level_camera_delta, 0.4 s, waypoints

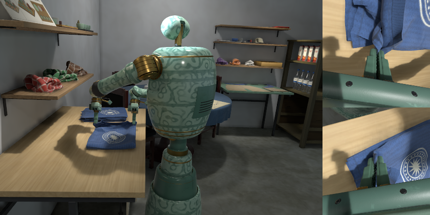R -155 528 1541, 1 89 -47, 5 -46 -88, 5. L -399 524 1512, 3 93 -37, 6 -37 -93, 3. Base. Camera 1397, 1 26 97, 100 -5 0

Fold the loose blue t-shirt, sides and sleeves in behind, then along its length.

R498528512493500499495 L500526512497501500497 B500500500
